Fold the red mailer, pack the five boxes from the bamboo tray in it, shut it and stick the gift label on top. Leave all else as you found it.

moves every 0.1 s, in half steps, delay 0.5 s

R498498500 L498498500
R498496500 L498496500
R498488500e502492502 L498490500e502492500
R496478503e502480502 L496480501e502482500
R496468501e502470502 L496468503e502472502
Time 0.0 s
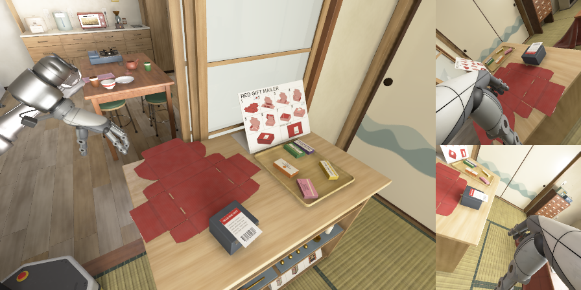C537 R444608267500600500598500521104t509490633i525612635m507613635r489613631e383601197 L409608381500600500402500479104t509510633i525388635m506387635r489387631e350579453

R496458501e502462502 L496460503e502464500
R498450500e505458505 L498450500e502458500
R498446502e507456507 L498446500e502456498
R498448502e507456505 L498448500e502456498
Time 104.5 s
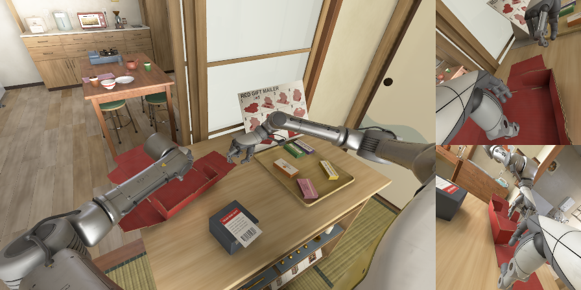C537 R519651415471595490409469472024t515523622i517578623m507547580r489544571e631607386 L467649400500600502475502403052t513481634i525412636m507415635r489457571e428594292

R504498497500494502500 L499490492500492500500t501491498i500506499m500505499r500500498
R514502496499486504500 L505480483502478500500t500499500i500502500m500501500r500501500
R532514497498472510500 L519468469502454502500t500501500r500500501
R540520500498468512500 L534466458502434502500r500500501
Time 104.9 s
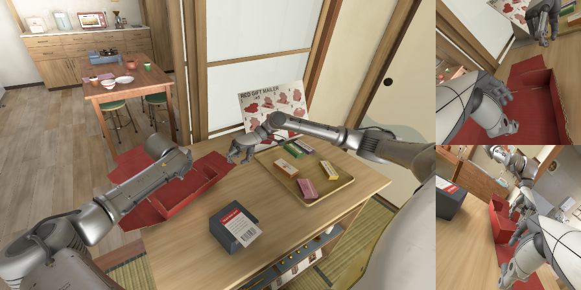C537 R519651415471595489409469472024t515523622i517578623m507547580r489544571e631607386 L467649400500600503475503403038t514476634i526421636m507422635r489456571e428595292

R526514500497478509500 L548476458504426501500
R508504499498492502500 L557490461504424499500
L561496462504424499500
R500498498 L559500463502428502500e576548547
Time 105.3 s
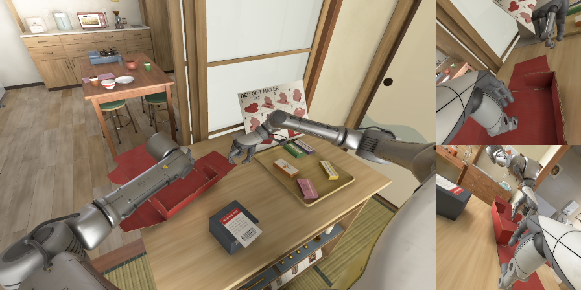C537 R522652414469594486414466463024t515523622i517578623m507547580r489544571e631607386 L468646397499600503491503400031t515472634i526425635m507425635r489457571e428597290

L553512466500436502500e576542545
L542518473500450502500
L524514484500472502500
hold
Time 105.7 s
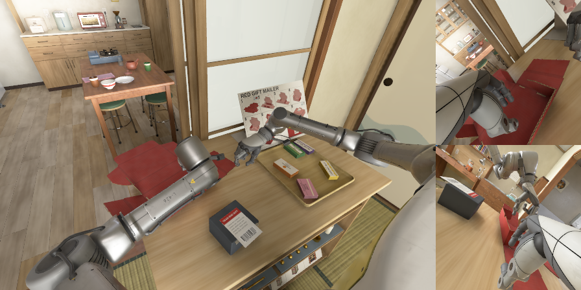C537 R525654414467593482419462455024t515523622i517578623m507547580r489544571e630609385 L478642389498600506543506410033t515474634i525424636m507425635r489457571e437610293

hold
hold
hold
hold
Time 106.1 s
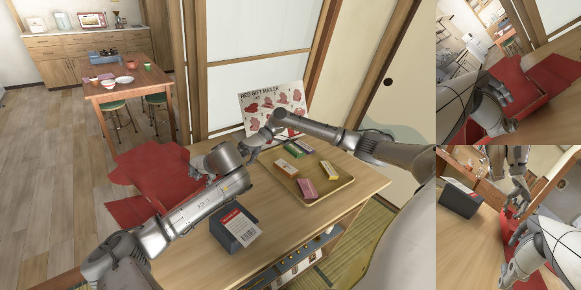C537 R526654415467593482419462455024t515523622i517578623m507547580r489544571e630609385 L487645384496600506570507429033t515474634i525424636m507425635r489457571e448616298

R501496496 L497498496
R501494494
hold
L500500498
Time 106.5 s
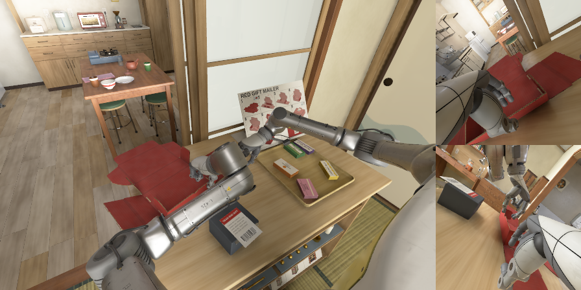C537 R525654415467593482419462455024t515523622i517578623m507547580r489544571e630608385 L487645384495600505571507430033t515474634i525424636m507425635r489457571e450617299

hold
Lt500499500i500501500
L496512501t501496500i500505500m500504500
L492530503t501495500i500506500m500505500
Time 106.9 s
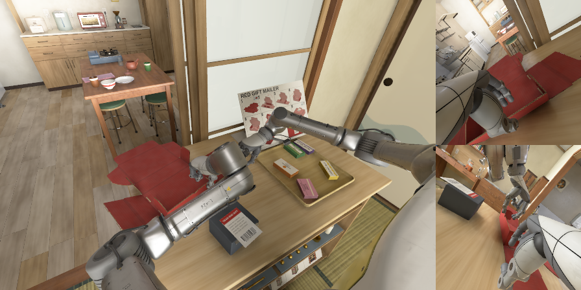C537 R526653414467593482419463455024t515523622i517578623m507547580r489544571e630608385 L487645384495600505571507430033t515474634i525424636m507425635r489457571e450617299

L491542505t501495500i500506500
L491544507500500500500t501496500i500506500m500505500
L493532505t501497500i500506500m500505500
Lt501497500i500506500m500505500
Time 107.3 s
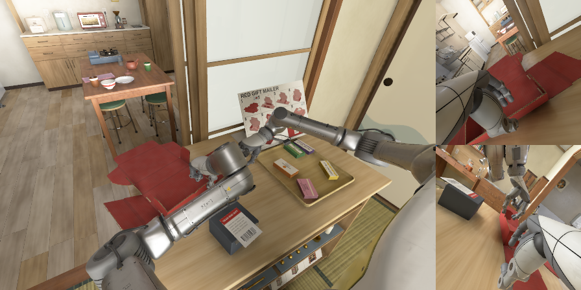C537 R526653414467593482419462455024t515523622i517578623m507547580r489544571e630608385 L486646384495600505571507430031t515473634i525425636m507425635r489457571e450618299

Lt501496500i500506500m500505500
Li500506500m500505500
Lt501496500i500506500m500505500
Lt501496500i500506499m500505500
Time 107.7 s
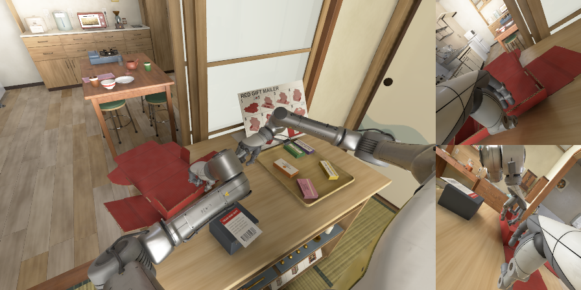C537 R526653414467593482419463455024t515523622i517578623m507547580r489544571e630608385 L485654386495600505571507430020t516468634i526432636m507431635r489457571e450620297

Li500505499m500505500
Lt501496501m500505500
Lt500498499m500501499
Lt501487496i498506498m500504497r500500498
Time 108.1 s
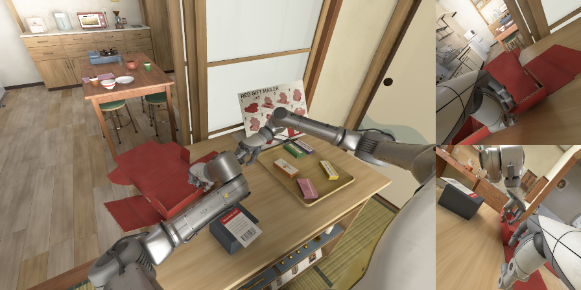C537 R526653414467593482419462455024t515523622i517578623m507547580r489544571e630608385 L485655386495600505571507430009t516464634i526440636m507437635r489457571e451620297

Lt502478490i497511495m499508494r500500497
Lt503474488i496513494m499511494r500500497
Lt502475489i496514494m499510495r500500497
L500494488500504500500t502475489i496515494m500510495r500500497e490492498
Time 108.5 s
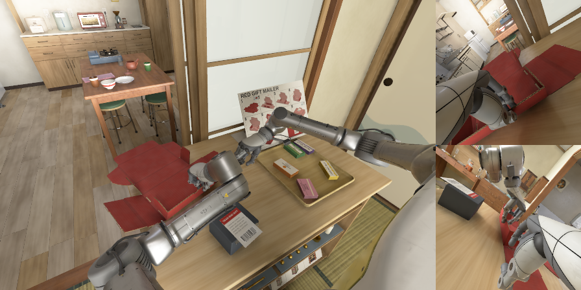C537 R526653414467593482419462455024t515523622i517578623m507547580r489544571e630608385 L484655386495600505571507430002t517461635i526444636m507443636r489457571e450620297

L499488478500508500500t502475489r500500497
L497482470500512500500t502475489r500500497
L495482468500512500500t502475489i495514494r500499497
L497482470500512500500t502474489r500499497
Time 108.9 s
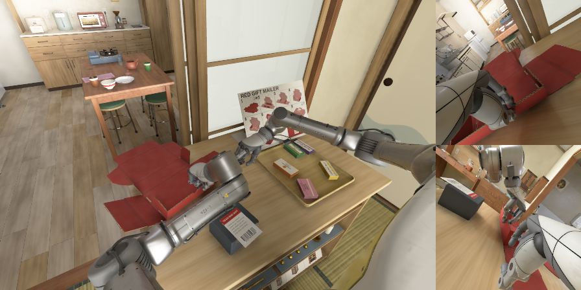C537 R526653414467593482419462455024t515523622i517578623m507547580r489544571e630608385 L484655386495600505571507430000t517458633i525444635m506444633r489457568e450620297

L497482470498512498500t502474489r500499497
L497482470498512498500t502475489
L495482470500514500500t502475489r500499498
L497482470500514500500t502475489i496514493m498509495
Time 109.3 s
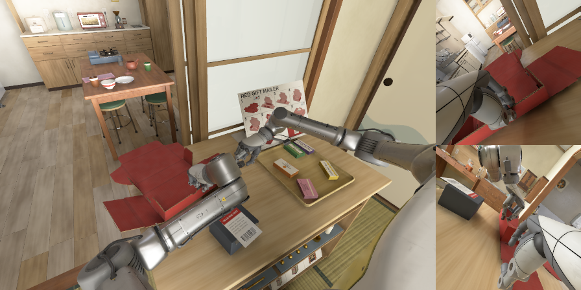C537 R526653414467593482419462455024t515523622i517578623m507547580r489544571e630608385 L484652381495600506566508426000t517459634i527445635m508445634r489456564e446619293

L497482470500512500500t502475489r500498499
L497486478500508500500t502475489
L498492488t502475489
Lt502475489
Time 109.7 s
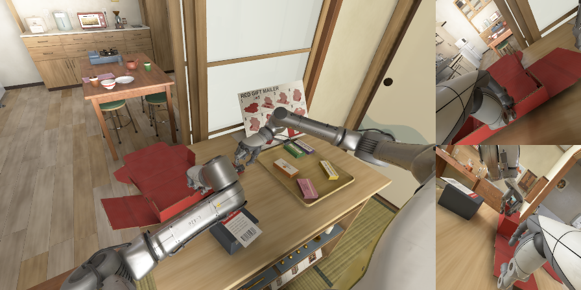C537 R526653414467593482419462455024t515523622i517578623m507547580r489544571e630608385 L484649376496600506560507421000t517459633i526445636m508445634r489455561e442618290

Lt502475489
Lt502475489
R501516496497500507500 Lt502475489
R507538491493502517500 Lt502475489
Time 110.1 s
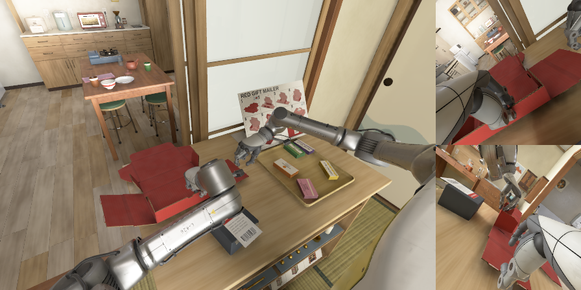C537 R526653414467593482419462455024t515523622i517578623m507547580r489544571e630608385 L483646372496600507554508416000t517458633i527445635m507445634r489453560e438617285

R506552489489502520500 Lt502475489
R503550491491502518500 Lt502475489
R486534486496500511500 Lt502475489
R468514479499500504500 Lt502475489
R455498470 L501506496t502475489
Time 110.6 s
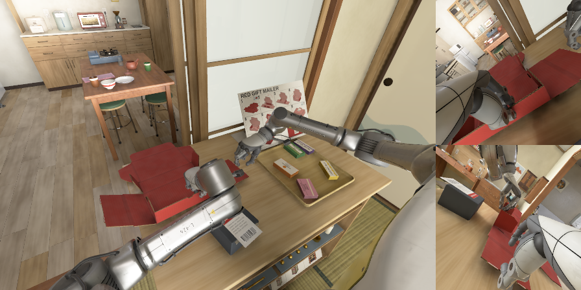C537 R526656414464591480420459456024t515523622i517578623m507547580r489544571e630612383 L483646372496600506554508416000t517458633i527445635m507445634r489453560e438617285

R455496469e478504503 L503516493t502475489
R468496477 L505524491t502475489m499509496
L505526491t502475489e499506492
R495498495 L505526491t502475489
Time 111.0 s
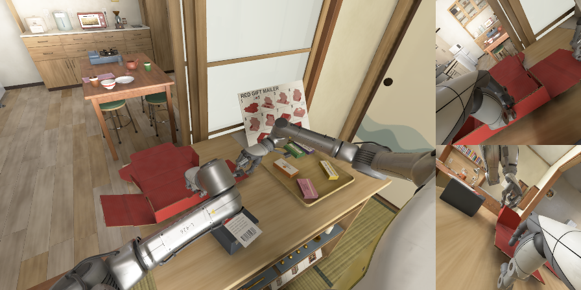C537 R525664412455586476424449459024t515523622i517578623m507547580r489544571e628618379 L483646372496600506554508416000t517458633i527445635m507445634r489453560e438617285

Rt501504500 L505524493t502475489
L503516495t502475489
R499498496t501505500 L504506497t502475489
Rt501506500 Lt502475489
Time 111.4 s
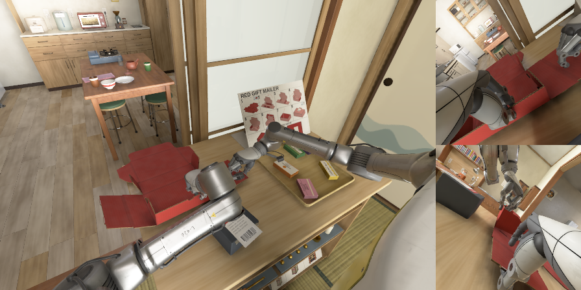C537 R517664407455586476425449459026t515521622i517578623m507547580r489544571e624619379 L484649371496600506554508416000t517459633i527445635m507445634r489453560e439619284

Rt501506500 Lt502475489
Rt501506500 Lt502477491i495513494m499508496
Lt501489496i498506497m500503498
Rt501506499 L504498497t500501500i501500500m501500500
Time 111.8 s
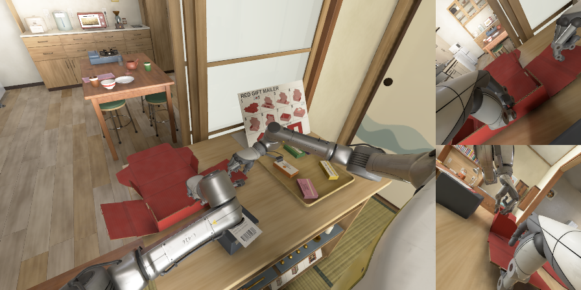C537 R517664407455586476425449459027t515520622i517578623m507547580r489544571e624619380 L484654370496600506554508416000t517459634i527445635m507445634r489453560e439620282

L503496495i502500500m500499500
L503494495i500499500
L503478495t500500499i500499500m500499500
L505460493t500501500i500498500m500498500
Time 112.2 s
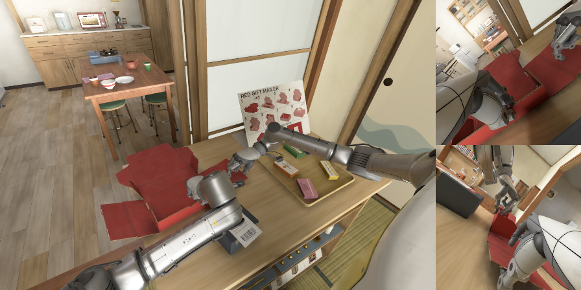C537 R517664407455586476425449459025t515521623i517578623m507547580r489544571e624619380 L484654370496600506555508417000t517459634i526445635m507445634r489453560e439620282

Rt500501500 L503446491500502500500t499505499i501491500m500493500r500501502
Rt500498500 L501442492498506500500t498509500i500488500m500489501r500502505
Rt499496500 L490456502498522500500t498512500i500486500m500486501r500501506e468462501
L477478512496540501500t498512501i499488500m500487501r500501506e451450483
